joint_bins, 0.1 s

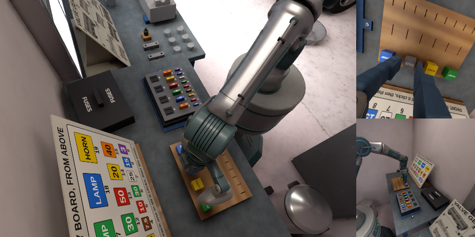R joints -37 27 95 0 59 29, 477 339 924, 0 0 -100, -14 99 0, 34. Torso joints 64. Camera 602 475 1524, -19 -45 -88, -96 26 7

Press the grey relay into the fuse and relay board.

128 128 129 128 127 128 96 128
